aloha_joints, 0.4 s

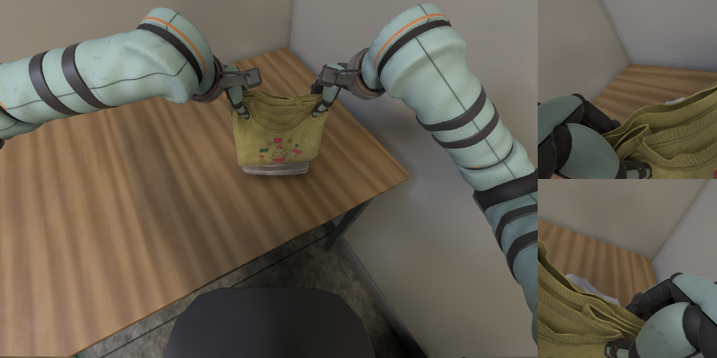R joints 55 38 -26 124 87 -122 109, 477 -87 239, 0 31 -95, 100 4 1, 3, tips 13 30 104, 20 45 105, 5 46 105. L joints 77 50 -55 123 84 -103 125, 473 44 239, 2 -30 -95, -100 -4 -1, 2, tips 13 -29 105, 18 -43 106, 2 -45 104. Torso joints 248. Base. Head 0 52. Camera 130 0 558, 52 0 -86, 0 -100 0
[1.345, 0.868, -0.954, 2.152, 1.472, -1.799, 2.188, 0.03, 0.013, -0.029, 0.105, 0.018, -0.043, 0.106, 0.002, -0.045, 0.104, 0.957, 0.670, -0.453, 2.166, 1.526, -2.133, 1.908, 0.03, 0.013, 0.030, 0.104, 0.020, 0.045, 0.105, 0.005, 0.046, 0.105, 0.248, 0.000, 0.000, 0.000, 0.000, 0.906]

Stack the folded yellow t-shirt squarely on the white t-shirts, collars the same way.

[1.329, 0.852, -0.946, 2.071, 1.506, -1.755, 2.115, 0.00, 0.016, -0.059, 0.091, 0.015, -0.023, 0.096, 0.004, -0.037, 0.100, 0.962, 0.645, -0.449, 2.077, 1.552, -2.125, 1.865, 0.00, 0.017, 0.058, 0.091, 0.017, 0.030, 0.097, 0.004, 0.038, 0.101, 0.247, 0.000, 0.000, 0.000, -0.002, 0.906]
